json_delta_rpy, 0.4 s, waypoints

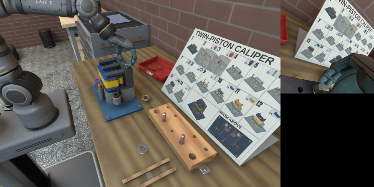R 437 -107 182, 0 0 -100, 82 -57 0, 11, tips 13 27 104, 20 50 105, 5 52 106. Base. Camera 252 -620 457, 33 72 -62, 90 -44 -3

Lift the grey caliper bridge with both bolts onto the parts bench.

{"arm": {"position": {"x": -0.5, "y": 0.1, "z": -0.3}, "rotation": {"roll": 0.6, "pitch": 0.4, "yaw": 47.1}, "grip": 0.00, "thumb": {"thumb_x": 1.3, "thumb_y": 13.6, "thumb_z": -4.3}, "index": {"index_x": -1.1, "index_y": -6.4, "index_z": -2.1}, "middle": {"middle_x": -0.6, "middle_y": -9.7, "middle_z": -3.9}}, "base": {"forward": -0.1, "left": 0.1, "turn_left": 0.0}}
